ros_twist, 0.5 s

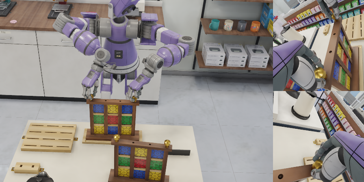R 561 -115 297, 0 0 -100, 79 -61 0, 19, tips 15 30 124, 24 61 125, 7 66 124, -10 43 56. L 557 114 295, 1 -1 -100, -61 79 -1, 20, tips 14 -30 124, 24 -65 126, 6 -64 125, -11 -43 56. Base. Camera 2001 85 1367, -81 2 -58, -1 100 5

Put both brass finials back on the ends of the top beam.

right_twist: {linear: {x: 0.001, y: -0.003, z: 0.000}, angular: {x: 0.01, y: 0.01, z: -0.72}}
right_gripper: {position: 0.004}
right_thumb: {thumb_x: 0.003, thumb_y: 0.002, thumb_z: 0.000}
right_index: {index_x: 0.000, index_y: 0.000, index_z: 0.000}
right_middle: {middle_x: 0.000, middle_y: 0.000, middle_z: 0.000}
right_ring: {ring_x: 0.000, ring_y: 0.000, ring_z: 0.000}
left_twist: {linear: {x: 0.000, y: 0.001, z: 0.000}, angular: {x: 0.01, y: 0.00, z: -0.69}}
left_gripper: {position: 0.005}
left_thumb: {thumb_x: 0.000, thumb_y: 0.000, thumb_z: 0.000}
left_index: {index_x: 0.000, index_y: 0.000, index_z: 0.000}
left_middle: {middle_x: 0.000, middle_y: 0.000, middle_z: 0.000}
left_ring: {ring_x: 0.000, ring_y: 0.000, ring_z: 0.000}
cmd_vel: {linear: {x: 0.000, y: 0.000}, angular: {z: 0.000}}
